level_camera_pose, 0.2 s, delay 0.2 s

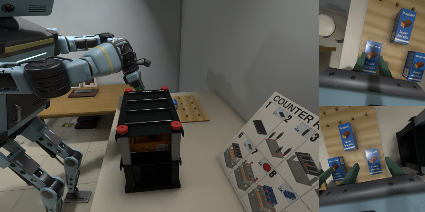R -88 340 737, 34 94 3, 10 0 -100, 76. L -107 390 930, 34 94 3, 9 0 -100, 35. Base. Camera 1307, -1 48 88, 100 2 0
R478585434534594503510500400076 L473598483534594503509500400035 B500500500

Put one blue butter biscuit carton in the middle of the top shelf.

R478597434534594504510500400076 L473598482
